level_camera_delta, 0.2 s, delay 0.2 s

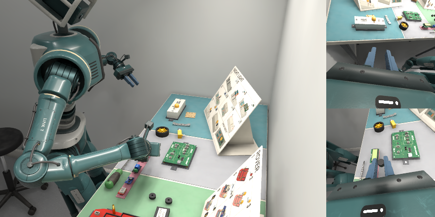R -62 627 910, 12 57 81, 99 0 -14, 19. L -169 594 1508, 65 57 -50, -61 -1 -79, 27. Base. Camera 732, 0 45 89, 100 1 0

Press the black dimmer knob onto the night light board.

R523473599500498500482 L500500500 B500500500
